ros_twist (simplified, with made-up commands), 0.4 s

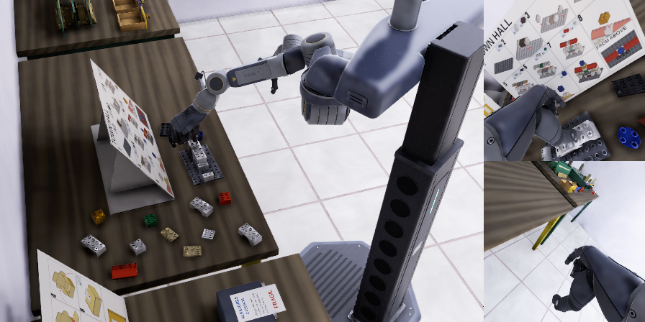R 535 -126 84, 0 0 -100, 96 -29 0, 45, tips 12 6 122, 15 88 123, 6 44 74, -10 40 66, -22 39 59. L 535 266 74, 0 0 -100, -42 -91 0, 34, tips 16 -13 125, 15 -80 125, 6 -43 74, -10 -41 66, -22 -39 60. Base. Camera -475 1129 1243, 48 -54 -69, -74 -67 1

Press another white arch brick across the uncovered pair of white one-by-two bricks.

right_twist: {linear: {x: 0.000, y: 0.000, z: 0.000}, angular: {x: 0.00, y: 0.00, z: 0.00}}
right_gripper: {position: 0.046}
right_thumb: {thumb_x: 0.000, thumb_y: 0.000, thumb_z: 0.000}
right_index: {index_x: 0.000, index_y: 0.000, index_z: 0.000}
right_middle: {middle_x: 0.000, middle_y: 0.000, middle_z: 0.000}
right_ring: {ring_x: 0.000, ring_y: 0.000, ring_z: 0.000}
right_little: {little_x: 0.000, little_y: 0.000, little_z: 0.000}
left_twist: {linear: {x: -0.062, y: 0.050, z: 0.023}, angular: {x: -0.02, y: -0.03, z: 0.10}}
left_gripper: {position: 0.034}
left_thumb: {thumb_x: 0.000, thumb_y: 0.000, thumb_z: 0.000}
left_index: {index_x: 0.000, index_y: 0.000, index_z: 0.000}
left_middle: {middle_x: 0.000, middle_y: 0.000, middle_z: 0.000}
left_ring: {ring_x: 0.000, ring_y: 0.000, ring_z: 0.000}
left_little: {little_x: 0.000, little_y: 0.000, little_z: 0.000}
cmd_vel: {linear: {x: 0.000, y: 0.000}, angular: {z: 0.000}}
